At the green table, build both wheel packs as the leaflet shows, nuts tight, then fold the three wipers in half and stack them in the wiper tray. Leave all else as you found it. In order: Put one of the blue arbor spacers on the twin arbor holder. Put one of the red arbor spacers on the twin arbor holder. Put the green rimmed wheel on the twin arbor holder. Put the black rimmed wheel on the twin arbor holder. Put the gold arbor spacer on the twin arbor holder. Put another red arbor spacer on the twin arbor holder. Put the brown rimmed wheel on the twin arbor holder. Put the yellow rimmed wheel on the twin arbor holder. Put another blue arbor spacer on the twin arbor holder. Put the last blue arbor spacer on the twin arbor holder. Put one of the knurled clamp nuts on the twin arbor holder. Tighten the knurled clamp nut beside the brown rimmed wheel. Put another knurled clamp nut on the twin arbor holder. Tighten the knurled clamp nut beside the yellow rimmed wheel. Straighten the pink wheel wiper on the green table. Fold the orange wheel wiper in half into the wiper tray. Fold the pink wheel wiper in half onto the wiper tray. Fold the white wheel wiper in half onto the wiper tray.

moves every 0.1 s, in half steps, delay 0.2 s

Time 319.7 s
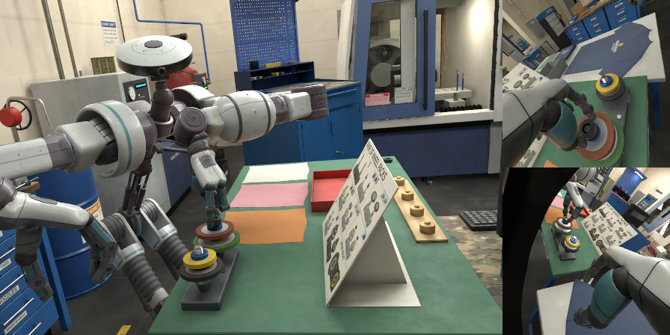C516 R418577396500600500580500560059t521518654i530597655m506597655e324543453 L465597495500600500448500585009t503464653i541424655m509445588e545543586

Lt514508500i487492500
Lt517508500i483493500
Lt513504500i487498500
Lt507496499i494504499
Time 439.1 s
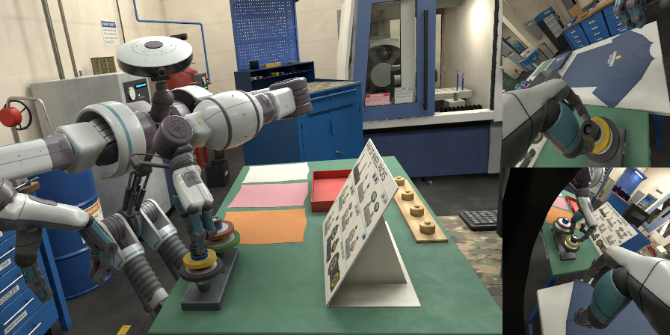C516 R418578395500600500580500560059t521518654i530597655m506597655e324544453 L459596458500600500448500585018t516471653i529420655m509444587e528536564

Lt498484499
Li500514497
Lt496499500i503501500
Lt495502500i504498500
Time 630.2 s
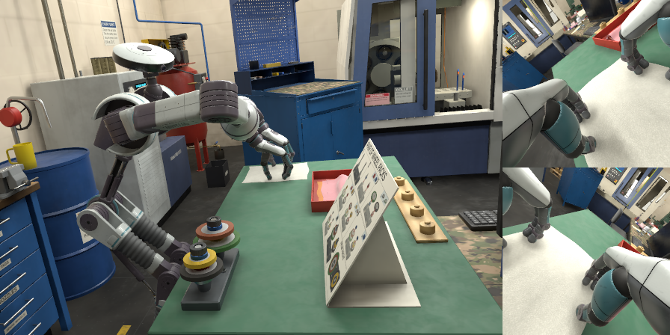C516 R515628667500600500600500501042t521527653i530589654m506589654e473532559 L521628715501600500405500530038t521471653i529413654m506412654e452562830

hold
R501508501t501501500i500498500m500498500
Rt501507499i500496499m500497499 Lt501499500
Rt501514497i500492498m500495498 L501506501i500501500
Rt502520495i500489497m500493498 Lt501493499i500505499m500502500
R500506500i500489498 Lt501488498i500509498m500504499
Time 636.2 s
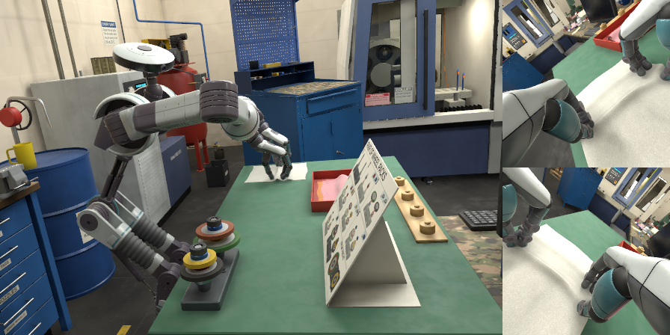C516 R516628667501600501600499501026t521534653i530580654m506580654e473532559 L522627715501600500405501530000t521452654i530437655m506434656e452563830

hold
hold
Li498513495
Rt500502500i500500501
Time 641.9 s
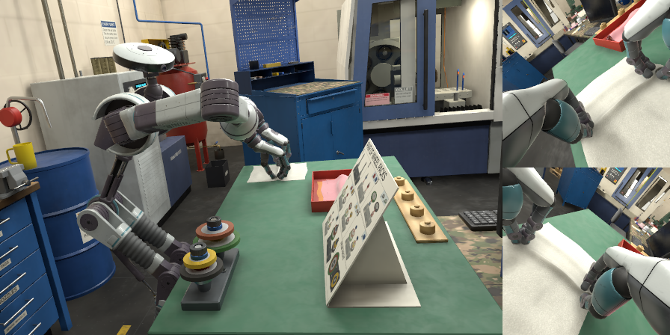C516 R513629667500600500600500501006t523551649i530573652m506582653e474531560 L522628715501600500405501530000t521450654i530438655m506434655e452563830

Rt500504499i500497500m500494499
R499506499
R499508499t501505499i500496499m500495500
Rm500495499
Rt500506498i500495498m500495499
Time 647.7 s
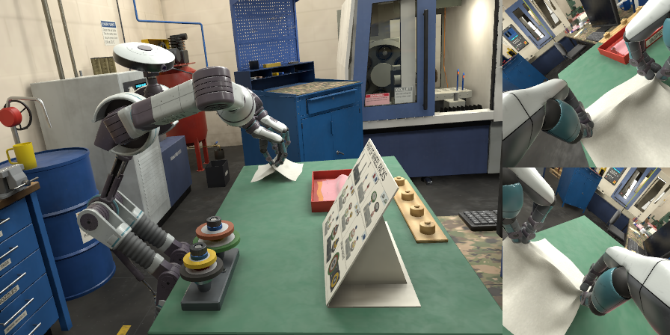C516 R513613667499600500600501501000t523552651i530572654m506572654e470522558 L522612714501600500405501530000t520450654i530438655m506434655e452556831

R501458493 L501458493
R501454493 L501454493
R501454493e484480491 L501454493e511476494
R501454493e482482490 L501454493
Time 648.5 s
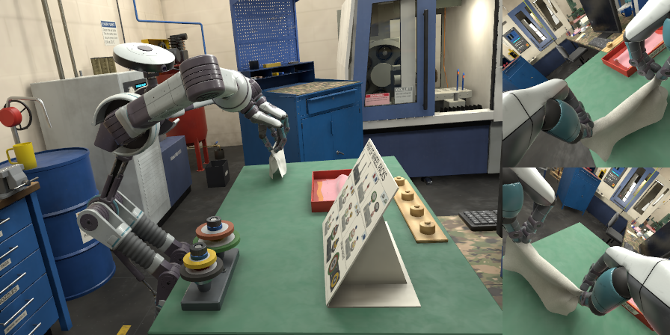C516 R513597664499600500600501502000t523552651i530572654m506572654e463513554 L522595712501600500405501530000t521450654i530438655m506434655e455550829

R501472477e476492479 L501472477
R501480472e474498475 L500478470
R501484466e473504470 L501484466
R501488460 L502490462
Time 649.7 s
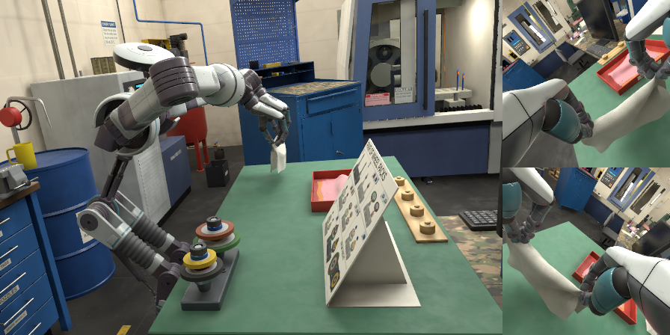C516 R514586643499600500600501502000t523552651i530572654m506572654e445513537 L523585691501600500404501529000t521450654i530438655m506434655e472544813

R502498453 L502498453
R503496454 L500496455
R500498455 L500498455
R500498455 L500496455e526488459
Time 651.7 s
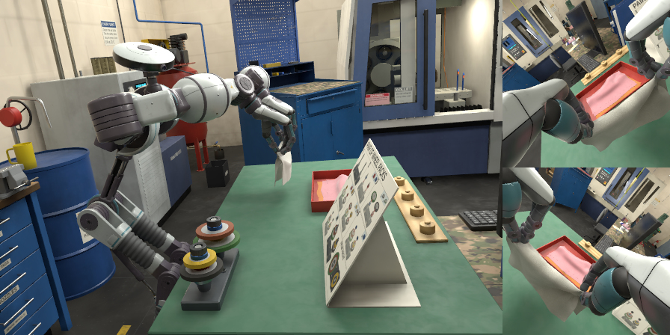C516 R516583596499600500600501503000t523552651i530572654m506572654e408530513 L524582644501600500404501528000t521450654i530438655m506434655e497538768

R500500482 L499498483
L500500492
hold
hold
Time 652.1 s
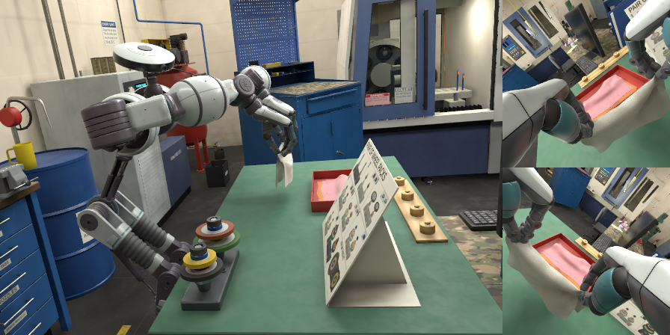C516 R516583589499600500600501503000t523552651i530572654m506572654e404533512 L524581638501600500404501528000t521450654i530438655m506434655e499538762

R500498500
hold
hold
hold
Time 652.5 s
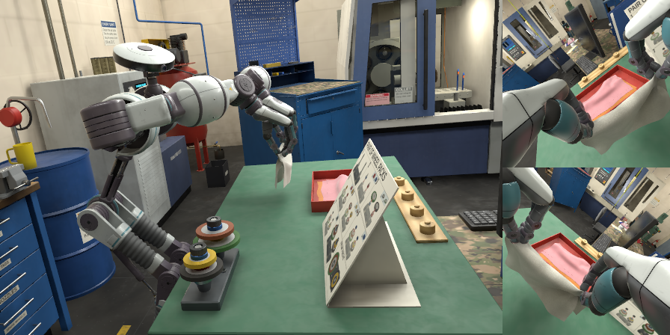C516 R516583589499600500600501503000t523552651i530572654m506572654e404533512 L524582638501600500404501528000t521450654i530438655m506434655e499538762

hold
hold
hold
hold
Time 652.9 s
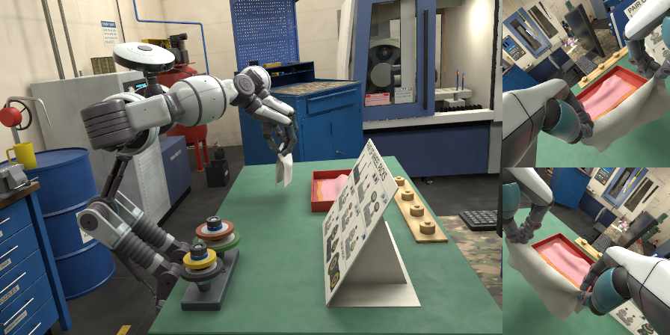C516 R516583589499600500600501503000t523552651i530572654m506572654e404533512 L524582637501600500404501528000t521450654i530438655m506434655e499538762

hold
hold
hold
R504504498 L506502500
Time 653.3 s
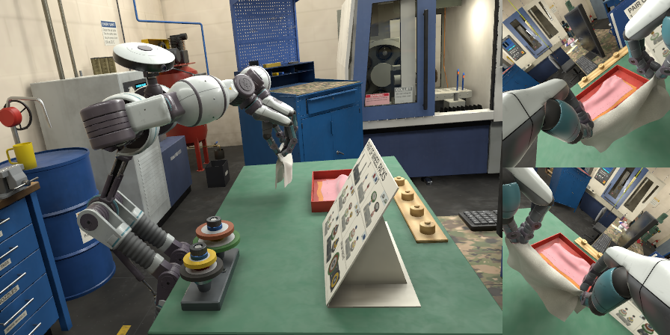C516 R516583589499600500600501503000t523552651i530572654m506572654e404533512 L524582638501600500404501528000t521450654i530438655m506434655e499538762

R510506498 L511506499
R515512498 L515512498e500500500
R521514497 L521514497
R527518497 L527516497
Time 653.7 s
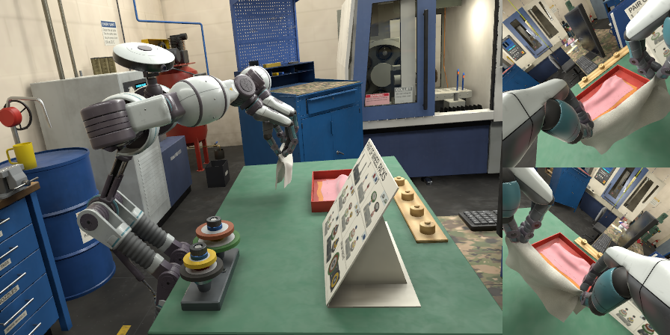C516 R517583589499600500600501503000t523552651i530572654m506572654e404533512 L525582637501600500404501528000t521450654i530438655m506434655e499539761

R530520497 L530520497
R531520495 L531520495
R531518495 L532520497
R532518494 L532518497
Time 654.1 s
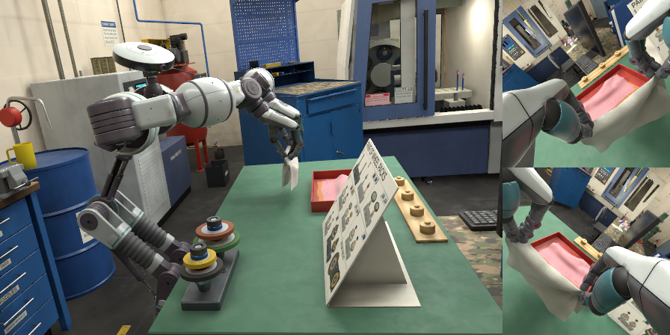C516 R522587588499600500600501503000t523552651i530572654m506572654e408531513 L530585637501600500404501528000t521450654i530438655m506434655e499540761

R531518495e523504507 L531516498
R534516495 L532516497e502504491
R534514495 L534516495
R535510494 L534510495
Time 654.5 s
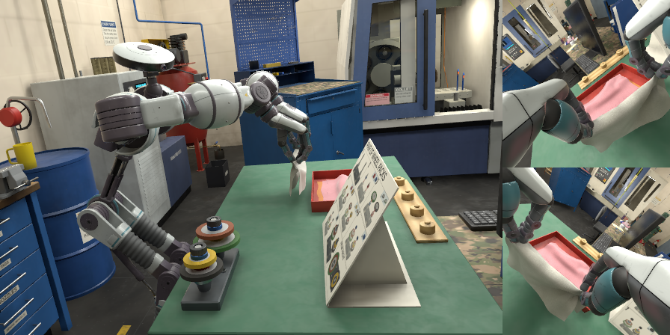C516 R529591588499600500600501503000t523552651i530572654m506572654e413531515 L537589636501600500404501529000t521450654i530438655m506434655e500543760

R534512495 L534512495
R534510495 L534510495
R535508494 L535510497
R535508494 L537508495
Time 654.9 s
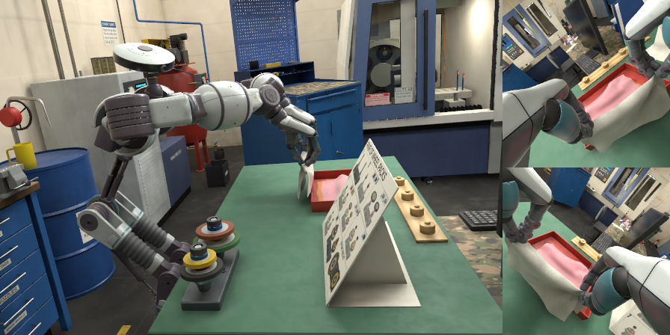C516 R536593586499600500600501503000t523552651i530572654m506572654e418530517 L544592635501600500404501529000t521450654i530438655m506434655e500545758

R535510494 L537510495e502500489
R534512495 L534512495
R534512495 L534512495
R534512495 L534512495
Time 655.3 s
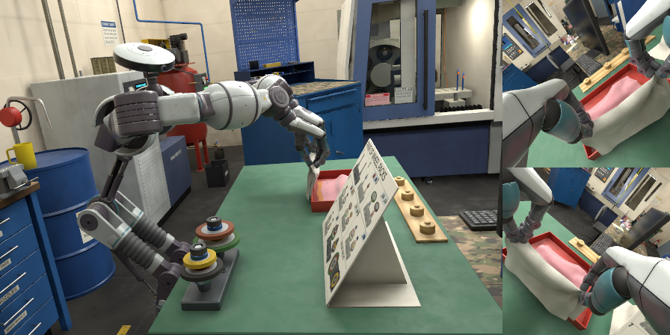C516 R544595585499600500600501503000t523552651i530572654m506572654e423529519 L551594634501600500404501529000t521450654i530438655m506434655e501546756

R534514495e522506509 L534512495
R532516494 L534516495
R532516494 L534516495
R534514495 L532516497
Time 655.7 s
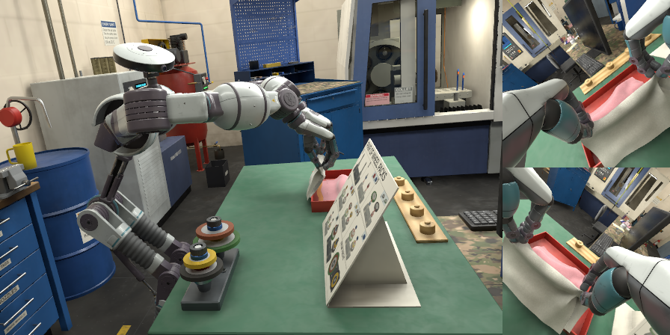C516 R551598585499600500600501503000t523552651i530572654m506572654e429529522 L558596633501600500404501528000t521450654i530438655m506434655e501548753

R534516495 L531516495
R531518495 L531518495e503504481
R531520495 L531520495
R532520494 L531520495501500499500
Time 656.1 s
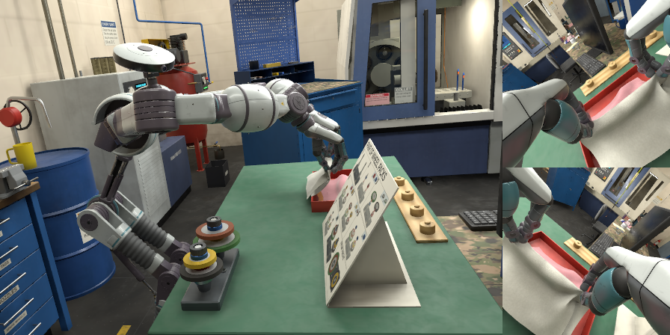C516 R558601583499600500600501503000t523552651i530572654m506572654e434529524 L565600632501600500404501529000t521450654i530438655m506434655e502550750

R531522495 L531522495
R531520495e520512510 L531520495
R529520494 L530520497
R528522496 L528520496
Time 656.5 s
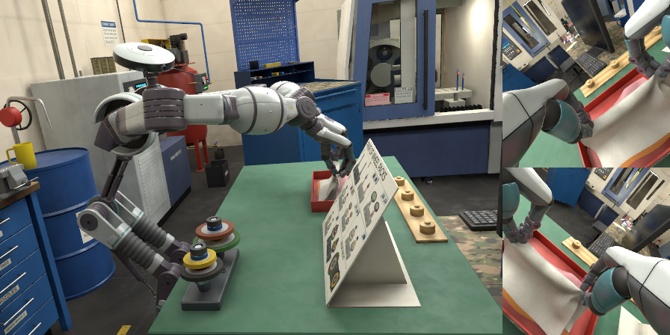C516 R564606582499600500600501503000t523552651i530572654m506572654e439530527 L572604631501600500404501529000t521450654i530438655m506434655e502552747

R528520496 L530522497
R530520497 L530522497
R531522495 L531522495
R531522495 L531520495e500506482
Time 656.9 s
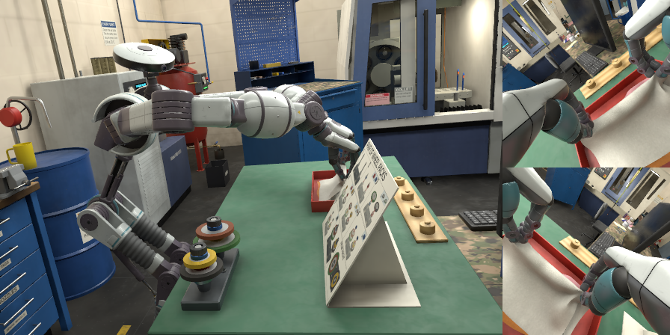C516 R570610581499600500600501503000t523552651i530572654m506572654e444532530 L578608630501600500404501529000t521450654i530438655m506434655e503555743

R529520494 L530520497e502504480
R525518496 L525518496
R522516496 L522518496
R518512498 L518512498
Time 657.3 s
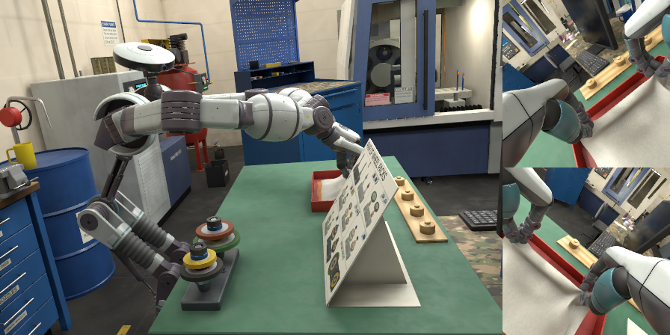C516 R577614581499600500600501503000t523552651i530572654m506572654e449533533 L585613629501600500404501528000t521450654i530438655m506434655e503556739

R513508498 L514508499
R507504498
hold
hold
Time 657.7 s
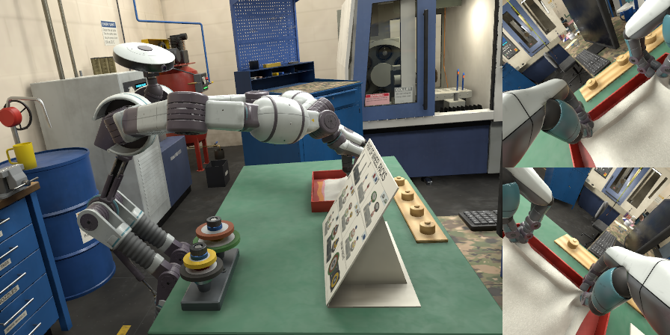C516 R580617580499600500600501503000t523552651i530572654m506572654e452535536 L588616629501600500404501529000t521450654i530438655m506434655e503558736

hold
R494496500 L497496500
R492492500 L493490502
R486484501 L486482504
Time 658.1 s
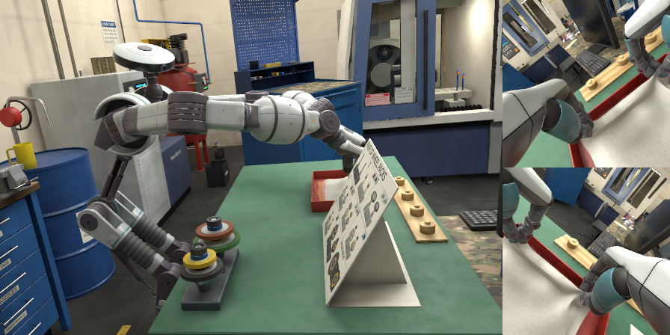C516 R581617580499600500600501503000t523552651i530572654m506572654e452535536 L589616629501600500404501529000t521450654i530438655m506434655e503558736

R482478502 L480478504
R478472504e482494487 L478472504
R475468504 L476470503
R473468503 L473468503
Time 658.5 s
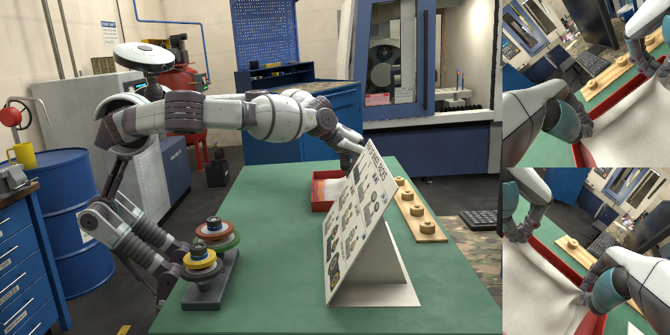C516 R578614580500600500600500503000t523552651i530572654m506572654e450533534 L586613629501600500404501528000t521450654i530438655m506434655e503557738

R473468503 L472470502
R472470504 L473468506e500478518
R472470504 L473472506e498478520
R472472504 L472472504
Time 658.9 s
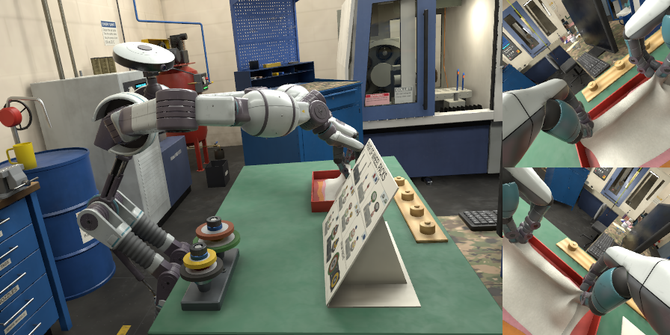C516 R573608581500600500600500503000t523552651i530572654m506572654e445531531 L581606630502600500404502528000t521450654i530438655m506434655e503554742

R472468504 L470470503
R470472503 L471472506
R469474505 L469474505
R469474505 L469472505
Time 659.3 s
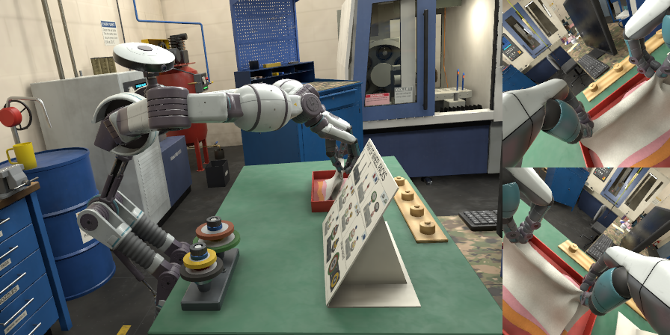C516 R567602582500600500600500503000t523552651i530572654m506572654e440529528 L575600631502600500404502529000t521450654i530438655m506434655e502550745

R469474505 L470472503
R469472505 L471472506e497476516
R469472505 L469472505e497480516
R470472503 L471472506e498482511
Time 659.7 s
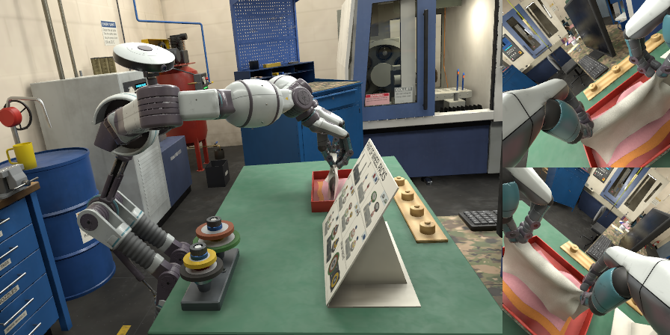C516 R560596583500600500600500503000t523552651i530572654m506572654e435527525 L568595632502600500404502528000t521450654i530438655m506434655e502547749

R470474503 L470474503e498484509
R472472504 L470472503
R472472504e481500491 L470472503
R469478505 L471478506
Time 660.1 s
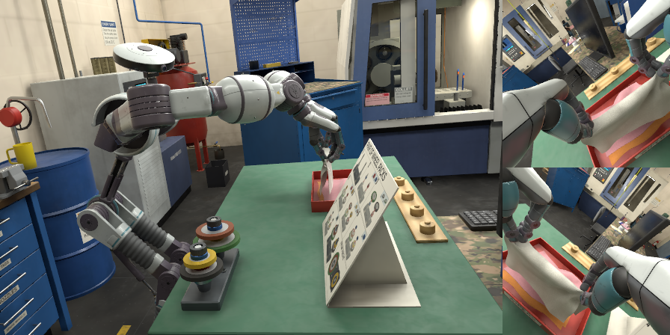C516 R554591584500600500600500503000t523552651i530572654m506572654e430526523 L562589633502600500404502528000t521450654i530438655m506434655e501543751

R466482505 L469480505
R466484505 L466484505
R463490505 L462490506e497488513
R461494505 L461494505e497488513
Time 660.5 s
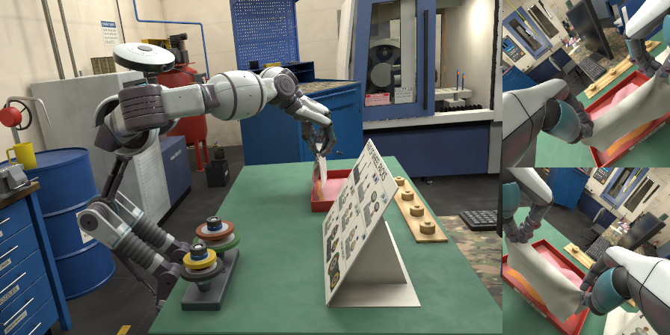C516 R548585585500600500600500503000t523552651i530572654m506572654e425526521 L556584634502600500404502528000t521450654i530438655m506434655e501541754

R459496507 L459496507
R459500507 L459500507
R461498505 L461496505
R459498504 L461498505
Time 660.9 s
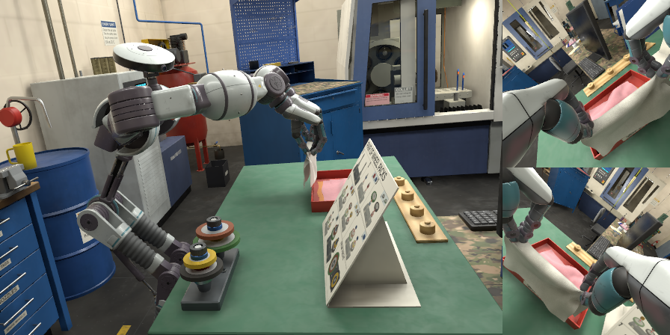C516 R539584586500600500600500503000t523552651i530572654m506572654e420527518 L547583635502600500404502529000t521450654i530438655m506434655e500539757

R459498507 L459498507
R459498507 L459498507e497492513
R461498505e475514489 L459498507e499490510
R463496505 L465498506e498494509
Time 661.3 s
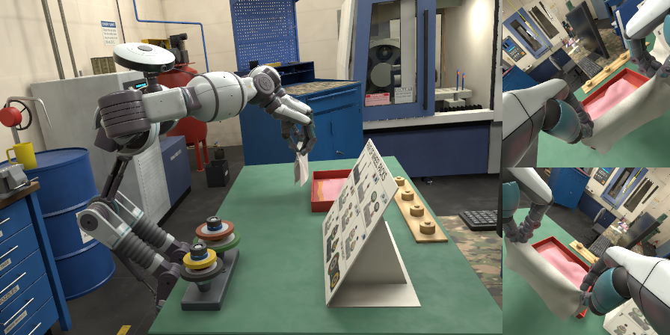C516 R531583587500600500600500503000t523552651i530572654m506572654e414528516 L539582636502600500404502529000t521450654i530438655m506434655e499539759

R468500503 L469500505e499498504
R478498504 L478498504e499498504
R485500502 L483498504e499498504
R493500502 L493500502e500500500
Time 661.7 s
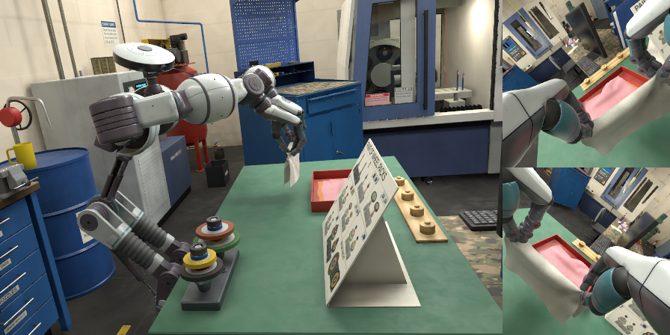C516 R523583588500600500600500503000t523552651i530572654m506572654e408531513 L531582637502600500404502528000t521450654i530438655m506434655e499538761

L497502500e500498500
R500500500
hold
hold
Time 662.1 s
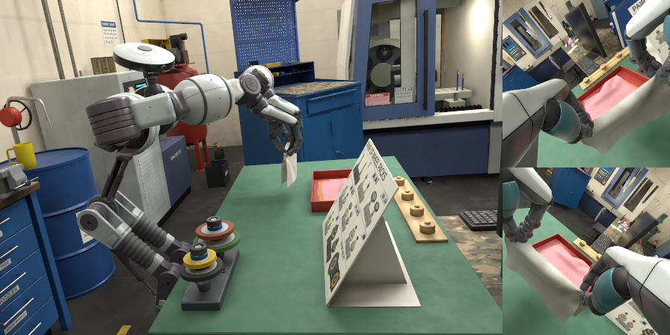C516 R521583589499600500600501503000t523552651i530572654m506572654e407532513 L529582637501600500404501528000t521450654i530438655m506434655e499538761

hold
hold
hold
hold
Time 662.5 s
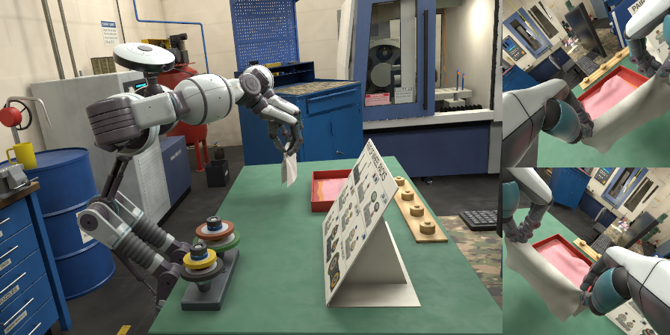C516 R521583589499600500600501503000t523552651i530572654m506572654e407531513 L529582637501600500404501528000t521450654i530438655m506434655e499537761

hold
hold
hold
hold
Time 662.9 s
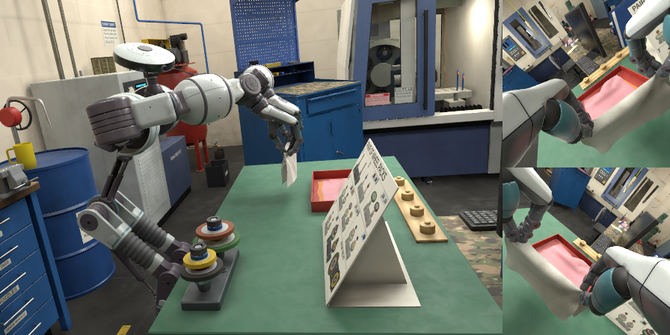C516 R521583589499600500600501503000t523552651i530572654m506572654e407531513 L529582637501600500404501529000t521450654i530438655m506434655e499537761

hold
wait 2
R507500498 L507500498
R515500498 L515500498
R525500496 L525500496
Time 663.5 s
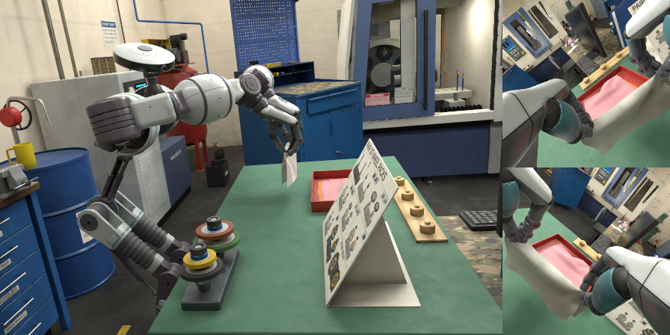C516 R521583589499600500600501503000t523552651i530572654m506572654e407531513 L529582637501600500404501529000t521450654i530438655m506434655e499537761

R534500495 L534500495
R541500493 L542500495
R546500493 L548500494e501500496
R549500493 L548500494e501496493
